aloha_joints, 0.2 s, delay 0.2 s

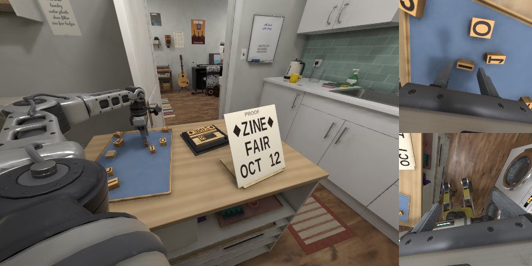R joints 164 32 -117 88 -31 111 -128, 300 -163 430, 0 0 -100, 0 -100 0, 110. L joints 74 96 -78 76 -88 87 -51, 303 638 54, 0 0 -100, -51 -86 0, 52. Torso joints 338. Base. Head 45 32. Camera 103 63 414, 60 60 -52, 71 -71 0
[1.293, 1.673, -1.363, 1.322, -1.530, 1.512, -0.886, 0.47, 2.866, 0.557, -2.047, 1.543, -0.533, 1.929, -2.233, 1.00, 0.338, 0.000, 0.000, 0.000, 0.785, 0.552]

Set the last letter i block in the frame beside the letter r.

[1.264, 1.668, -1.394, 1.318, -1.513, 1.455, -0.896, 0.47, 2.866, 0.558, -2.047, 1.543, -0.533, 1.929, -2.233, 1.00, 0.338, 0.000, 0.000, 0.000, 0.784, 0.552]
